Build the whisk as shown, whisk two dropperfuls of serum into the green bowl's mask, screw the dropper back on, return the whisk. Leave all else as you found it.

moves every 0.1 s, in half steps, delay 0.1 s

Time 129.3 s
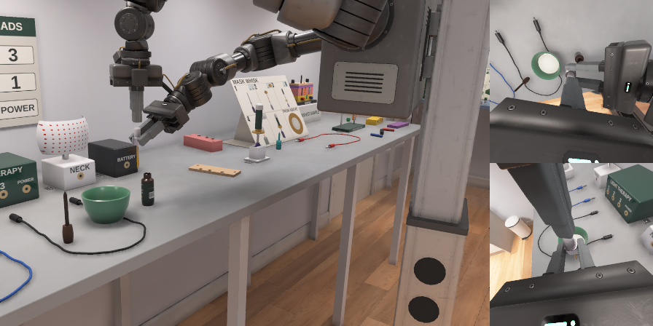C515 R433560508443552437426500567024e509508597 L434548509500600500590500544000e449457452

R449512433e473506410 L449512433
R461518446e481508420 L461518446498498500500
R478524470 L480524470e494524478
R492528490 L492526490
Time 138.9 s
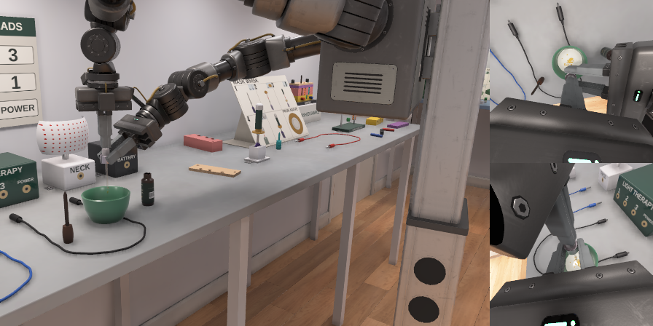C515 R422567494443552437426500568024e505512580 L423560495500600500590500544000e447467444

L502496500
L502490500
L502484500
L500482500
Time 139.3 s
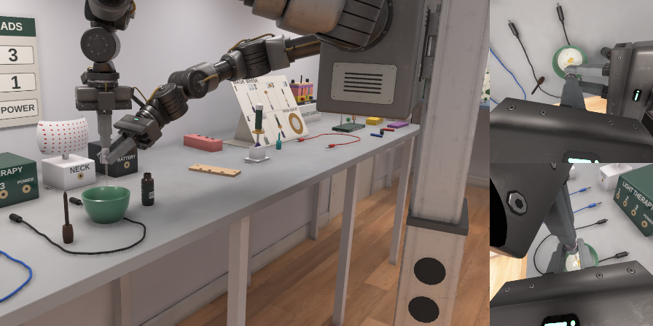C515 R422566494442552437426500568024e505512580 L423559495500600500590500544000e447466444

R500500500 L500482500
L500482500
L500488500
R500498500 L502492500e502492502
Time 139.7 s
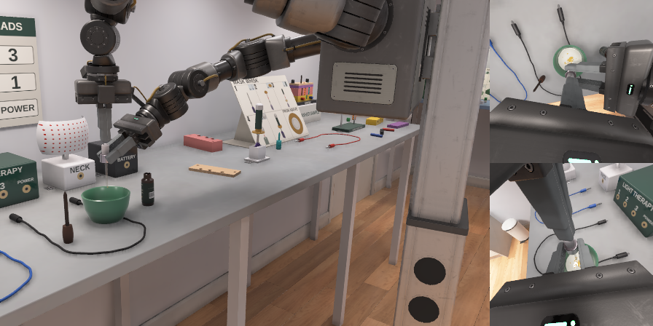C515 R422566494442552437426500567024e505512580 L423555495500600500590500544000e447464443

R500488500 L502488502e504486500
R504478504 L504478504e504484502
R514472518 L512470518e506480508
R526470536 L526470534e506480520
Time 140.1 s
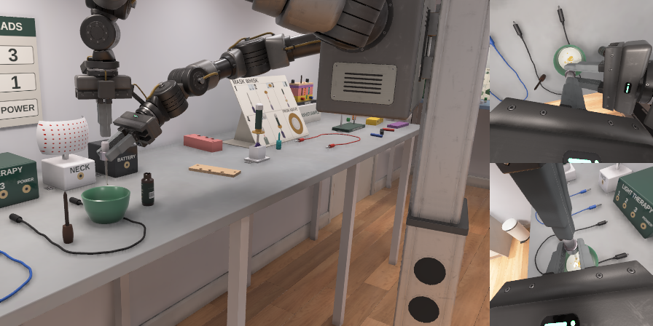C515 R422564494442552437426500568024e505510581 L423553495500600500590500544000e448462444

R541480553 L541480553e504486534
R549490567 L549490567e503494548
R553498571 L553498573e503498554
R551498567 L551498569500498500500e505498554
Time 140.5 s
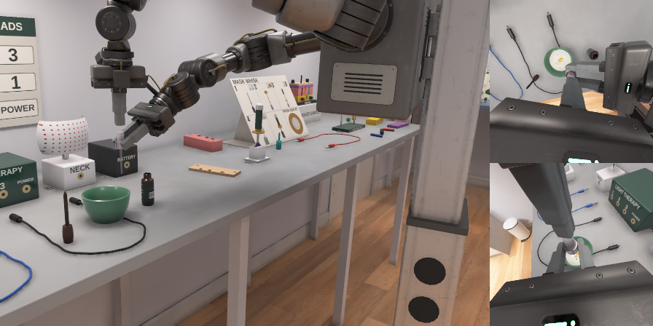C515 R430560504442552437426500568024e508507595 L431548505500600500590500544000e449459450

R543500555 L545500557
R533504544 L535502544
R520512526 L520510524
R508518510 L508518510
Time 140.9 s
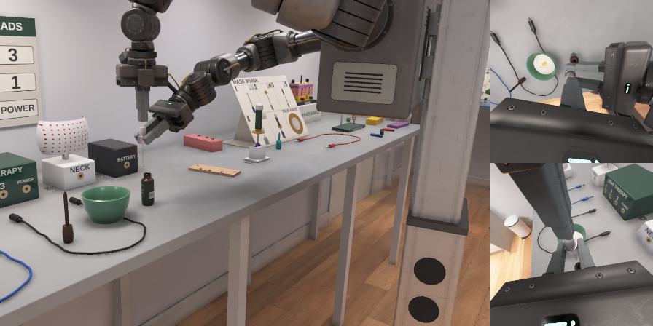C515 R439560516442552437426500568024e514507609 L440548518500600500590500544000e450459461

R502514502
hold
L500500500
hold
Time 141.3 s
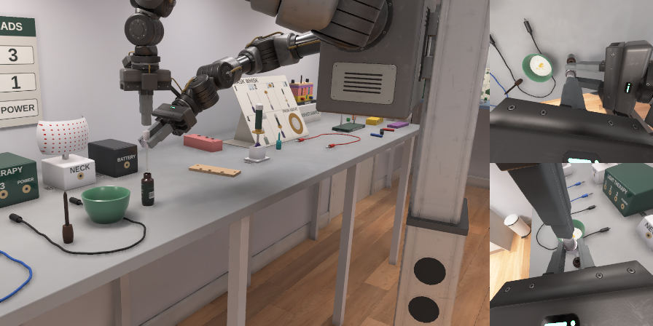C515 R440562518442552437426500567024e516509611 L441551519500600500590500545000e450460462

hold
hold
R498500498
R498500498
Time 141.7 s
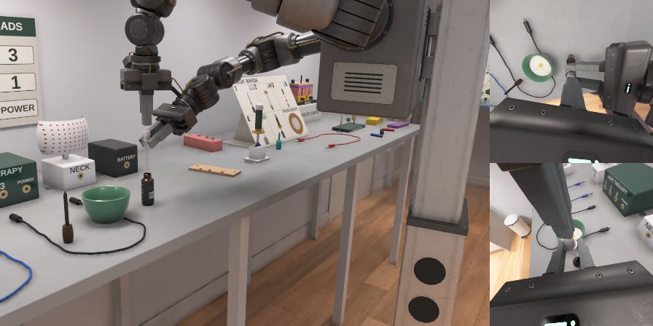C515 R440562518442552437426500568024e516509611 L441551519500600500590500544000e450461462

hold
hold
R502512502
R502528502
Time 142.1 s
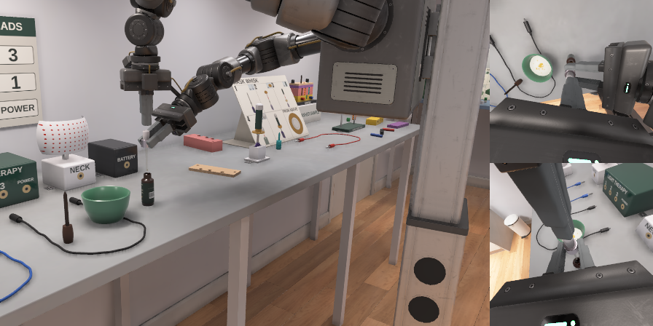C515 R440562517442552437426500568024e516509611 L441551519500600500590500544000e450461462

R500544500e502524492
R500552500e502528488
R502556500
R500550500
